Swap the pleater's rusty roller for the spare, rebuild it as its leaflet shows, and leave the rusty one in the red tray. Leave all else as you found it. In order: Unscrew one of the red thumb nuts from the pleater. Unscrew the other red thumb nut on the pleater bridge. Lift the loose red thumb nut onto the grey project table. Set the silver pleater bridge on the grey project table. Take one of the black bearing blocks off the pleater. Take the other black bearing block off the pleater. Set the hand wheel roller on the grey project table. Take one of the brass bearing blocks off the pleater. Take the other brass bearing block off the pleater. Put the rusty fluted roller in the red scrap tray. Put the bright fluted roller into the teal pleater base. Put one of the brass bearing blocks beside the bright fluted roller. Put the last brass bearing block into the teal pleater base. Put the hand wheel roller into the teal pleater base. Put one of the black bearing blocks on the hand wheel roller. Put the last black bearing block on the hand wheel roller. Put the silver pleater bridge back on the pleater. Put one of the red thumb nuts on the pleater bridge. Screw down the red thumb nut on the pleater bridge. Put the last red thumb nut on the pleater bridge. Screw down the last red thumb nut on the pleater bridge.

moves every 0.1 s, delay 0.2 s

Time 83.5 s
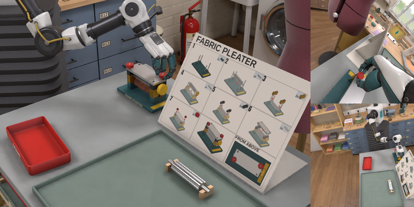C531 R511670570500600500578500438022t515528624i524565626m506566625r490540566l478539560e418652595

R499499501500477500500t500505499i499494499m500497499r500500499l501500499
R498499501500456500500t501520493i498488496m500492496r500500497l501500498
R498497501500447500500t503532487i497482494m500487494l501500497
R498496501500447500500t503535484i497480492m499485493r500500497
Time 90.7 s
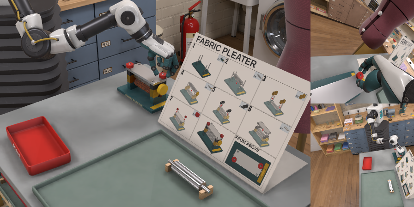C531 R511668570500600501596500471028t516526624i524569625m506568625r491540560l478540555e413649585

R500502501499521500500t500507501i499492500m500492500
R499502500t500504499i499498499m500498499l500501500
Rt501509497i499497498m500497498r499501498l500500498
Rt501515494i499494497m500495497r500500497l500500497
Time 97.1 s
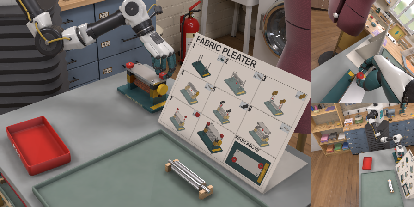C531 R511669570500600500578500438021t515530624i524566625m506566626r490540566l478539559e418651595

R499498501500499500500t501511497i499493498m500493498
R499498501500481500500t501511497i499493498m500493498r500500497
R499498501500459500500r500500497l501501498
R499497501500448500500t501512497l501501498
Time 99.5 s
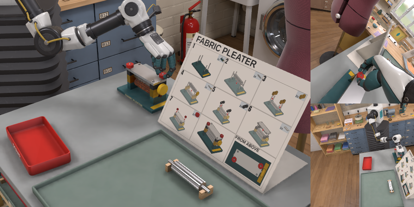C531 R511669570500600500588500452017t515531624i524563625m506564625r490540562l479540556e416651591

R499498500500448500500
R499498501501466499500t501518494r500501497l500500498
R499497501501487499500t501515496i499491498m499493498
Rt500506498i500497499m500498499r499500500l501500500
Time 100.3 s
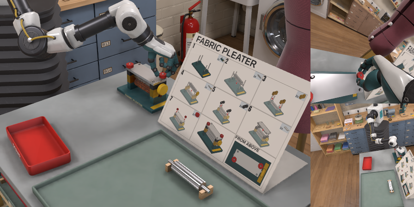C531 R511669570500600500599500514020t516530624i524565626m506565625r490540559l479540553e411644574

R500496502500555500500t499498500i500501500m500501500r500500504l500499505
R500499502499542500500t499504500i500494499m500493500r500501506l501499506
R500502502499521500500t499504500i500494499m500490500
R499502500t500504500i500495500m499500500
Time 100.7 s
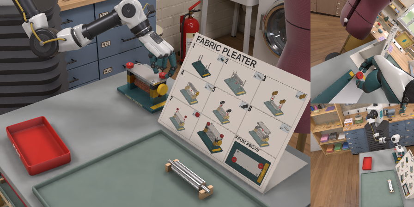C531 R511668571501600501581500441026t515527624i524568625m506568625r490540564l479539558e417651594

R498501500t500503500i500501500m500502499
Rt500502500i500499500m500496499l500500499
Rt501508498i499495498m500492498r500500498l500500498
Rt501509497i499493498m500492498r500500497l500500497
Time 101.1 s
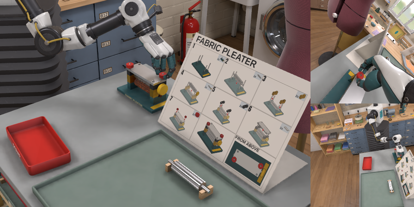C531 R511669570501600500578500437022t515530624i524566625m506567625r490540566l479539560e418652595

R499499501500485501500t501511497i499493498m500492498l501500497
R499498501500463501500t501513496i499493498m500492497r500500497
R498498501500449500500t501512496r500500497l501501497
R498498501500446499500t500514496i499492498
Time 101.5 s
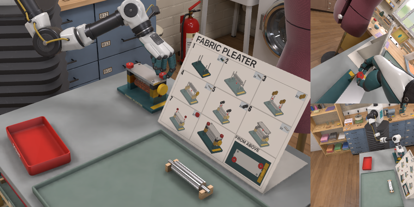C531 R511669570499600500591501458018t516531624i524565625m506563625r490540563l479539557e415651589

R499497502501454499500t501516495i499491498m500491497r500500497l500500498
R499497502501475499500t500516495l500500498
Rt500510497i499494498m500494498l500500499
R499497503500499500500t500502500i500499500m500499500r500500501l500500501
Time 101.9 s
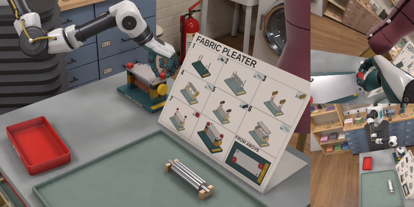C531 R511669570500600500598500518017t516531624i524564625m506563625r491540559l479539554e412644575

R499496502500508500500t501498500i500503500m500502500
R499495502500529500500t501497500i500505500m500504500
R499495502500546500500t501496500i500505500m500504500
R499496502500554500500i500502500
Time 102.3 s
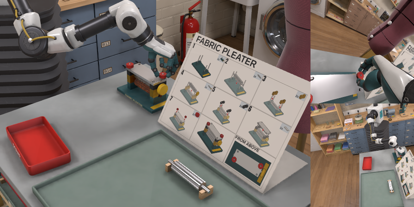C531 R511669570500600500600500502023t516529624i524567625m506566626r491540560l479539554e412646578

R500497502499553500500t499504500i500494500m500494499r499500506l500500505
R500500502499534500500t499504500i500490500m500494499
R500502501499513500500t499504500i500495500m500499499l500500504
R498502500t500503500i499501500
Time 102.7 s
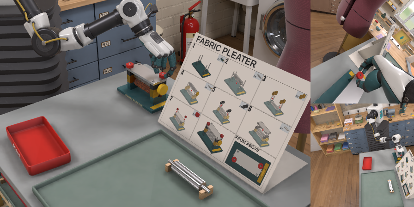C531 R511668571500600501581500442023t516529624i524566625m506566626r490540564l479539557e416651592

Rt501504499i499498499m500497499
Rt501511497i499493498m500492498r500500497l500500498
Rt501517495i498487497m500489497l501500497
R499499501500497500500t501517494i498487496r500500497
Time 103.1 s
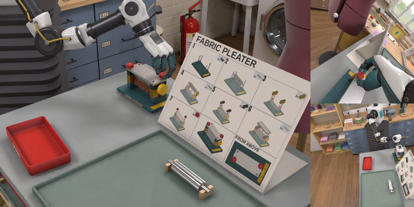C531 R511669570500600500578500438020t515531624i524565626m506566625r490540566l479539560e418651595

R499499501500478500500t502518494r500500497l501501497
R498499501500457500500r500500497
R498498500500446500500i498490497r500500497l500500498
R498498500500446500500r500501497l500500498
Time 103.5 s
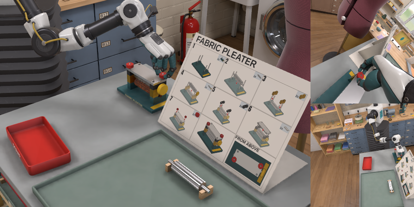C531 R511669570500600500590500456017t515531624i524563625m506564625r490540562l479540556e416651592

R499497501501462499500
R499497502501483499500t500516495i498490497r500500498l500500498
Rt500507498i499495499m500497499r500499500l501500500
R499497502500501500500t500499500i500501500m500501500r500500501l500500501
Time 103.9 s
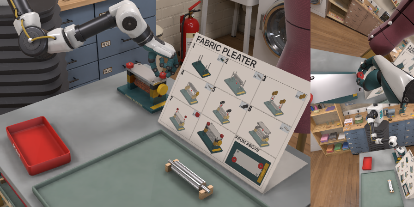C531 R511669570500600500598500518017t516531624i524564626m506564625r490541559l479540553e412644575

R499497502500517500500t500498500i500503500m500503500
R499495502500537500500t500496500i500504500m500504500r500500501
R499495502500550500500t500494500i500506500m500506500r500500502l500500502
R500496502500555500500i499504500m500504500r500500504
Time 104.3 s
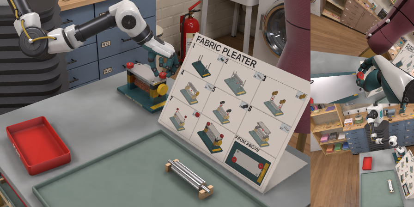C531 R511669570500600500600500503022t516529624i525566626m506566625r490540560l478540554e411645576

R500498502499546500500t499505500i499494500m500495500r500500506l501499505
R500501501499525500500t499505500i499494500m500489500
R500502500499508500500t500505500i500493500m500495500
Rt500504500i500499499m500501499
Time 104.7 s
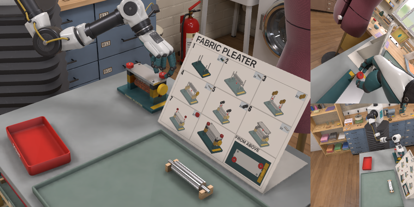C531 R511668571500600501580500440025t515527624i524567626m506568626r490540565l479539558e417651593

R498500501t500502499i500497499m500497498
Rt501509497i499494498m500492498r500500498l500500499
Rt501513496i499491498m500490498r500500497l500500497
R499499501500490500500t501515495i498490497m499490497r500500497l501500497
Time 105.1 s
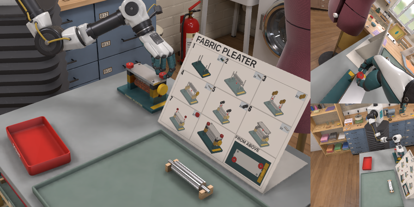C531 R511669570500600500578500437020t515530624i524565626m506565625r490540566l479539559e418651596

R498499501500468500500t502517495i498490497m499490496r500500497
R498499501500451500500t502518494i498490497r500500497l501501498
R498498501500446500500r500500497l500500498
R498497501501450500500r500500497l500500498
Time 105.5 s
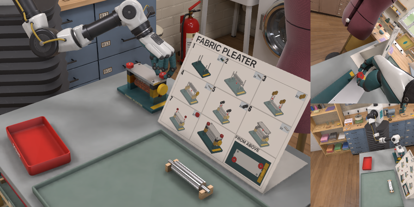C531 R511669570500600500593500464017t516531624i524564625m506563625r490540562l479539556e415651590

R499497501501470500500r500500497l500500498
Rt500512497i499492498m500494498r500500498
Rt500504499i500498499m500498499r500500501l500500501
R499497502500505499500t500499500i500502500m500502500
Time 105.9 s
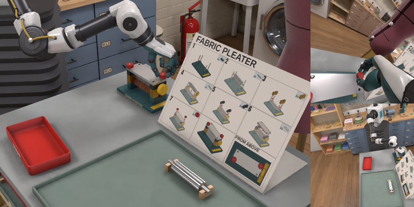C531 R511669570500600500598500519017t516531624i524564625m505563625r490540559l479540553e412644574

R498496502500524500500t500497500i500504500m500504500
R499495502500543500500t500495500i500506500m500506500r500500501
R500495502500553500500t500494500m500506500r500500502l500500502
R500496502499554500500t499503501i500496500m501497500r500500506l500500505
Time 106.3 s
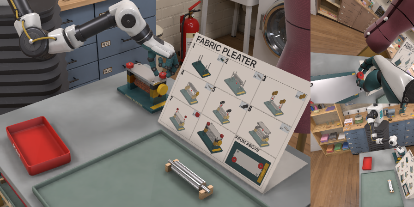C531 R511669570500600501599500486025t516528624i524568625m505567625r490540560l479540554e412648581

R500499502499538500500i499492500m501494500
R500503501499516500500i499494500m501493500
Rt500506500i500499500m500500499
Rt500505498i500497499m500498499
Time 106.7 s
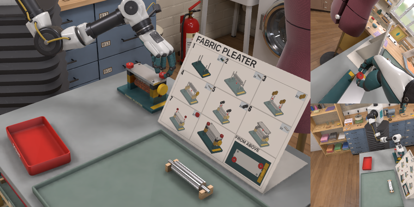C531 R511669571501600500578500438021t515529625i524564626m506566626r490540566l478539559e418651595

R498500501t501513496i499494498m500495498r500500498l501500498
Rt502519493i498489497m499490497r500500497
R499499501500499500500t502519493l501500497
R499499501500482500500i498489497r500500497
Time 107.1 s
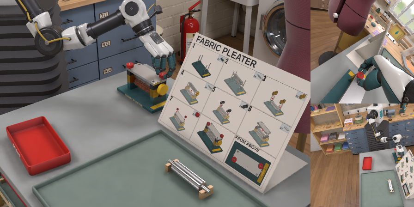C531 R511669570500600500578500438019t515531624i524564625m507565625r490540565l479539558e418651596

R499499500500460500500m500491497r500500497l500500498
R498499500500447500500r500500497l500500498
R498498500500446500500t500519494r500500497l500500498
R499498501500458500500
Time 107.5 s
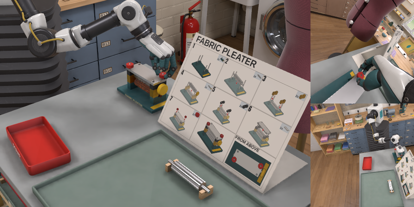C531 R511669570500600500596500471017t517532624i524563625m505564625r491540561l479540556e414650588

R499498501501479499500t499518494i498489496r500501497l500501498
Rt499509497i499494498m500496498r500500499l500500499
Rt500501500i500501500m500501500r500500501l500500501
R500497502500512500500t501498500i500503500m500502500
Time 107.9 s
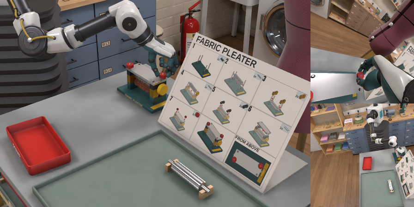C531 R511669570500600500598500520017t516532624i524563625m505564625r491540558l479540553e412644574

R500496502500533501500t501496500i500504500m500504500
R499495502500548500500t500494500i500506500m500506500r500500502l500500502
R500495502499555500500t499494500m501504500
R500497502499550500500t498505500i500495500m501496500r499500506l500499505
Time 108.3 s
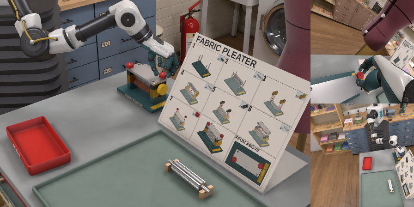C531 R511668570500600501598500479026t517527624i524568625m505568625r491540560l479540555e413649583

R500500502499530500500t499505500i500489500m501489500
R500502501t499505500i499494500
R499502500t500504500i499500500m500501500
Rt500505499i499496499m500498499
